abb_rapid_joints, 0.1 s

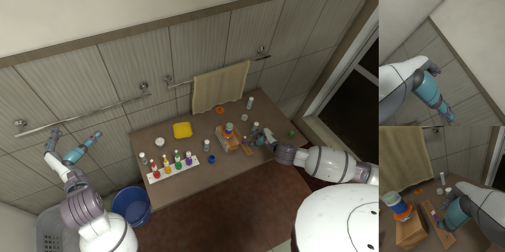R joints 19 61 -32 120 -2 -54 127, 611 -335 74, 50 42 -76, 65 -76 0, 16, tips 21 33 153, 23 84 155, 9 54 93. L joints 35 20 23 133 24 -68 88, 680 406 525, 85 -52 -10, -52 -86 3, 119, tips 21 13 152, 30 -130 154, 6 -130 154. Torso joints 505. Base. Camera 176 224 1106, 53 -23 -82, -42 -91 -2
T_ROB_R: MoveAbsJ [18.7,60.6,-31.7,120.3,-2.1,-53.9,127.0], vmax, fine, tool0;
T_ROB_R: g_MoveTo 15.7;
T_ROB_R: Set_thumb [21.3,32.9,153.1];
T_ROB_R: Set_index [22.8,83.6,154.8];
T_ROB_R: Set_middle [8.6,54.3,92.7];
T_ROB_L: MoveAbsJ [35.0,19.6,22.8,132.5,24.3,-68.4,88.4], vmax, fine, tool0;
T_ROB_L: g_MoveTo 119.0;
T_ROB_L: Set_thumb [21.4,13.5,151.9];
T_ROB_L: Set_index [29.9,-129.6,153.6];
T_ROB_L: Set_middle [5.8,-130.1,154.5];
Set_torso [505.1];
Set_base [0.0,0.0,0.0];

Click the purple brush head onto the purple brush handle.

T_ROB_R: MoveAbsJ [20.0,57.4,-32.8,117.8,-3.3,-53.6,125.6], vmax, fine, tool0;
T_ROB_R: g_MoveTo 13.1;
T_ROB_R: Set_thumb [21.3,35.9,153.1];
T_ROB_R: Set_index [22.8,80.1,154.8];
T_ROB_R: Set_middle [8.7,54.4,92.6];
T_ROB_L: MoveAbsJ [35.0,19.6,22.9,132.5,24.4,-68.4,88.4], vmax, fine, tool0;
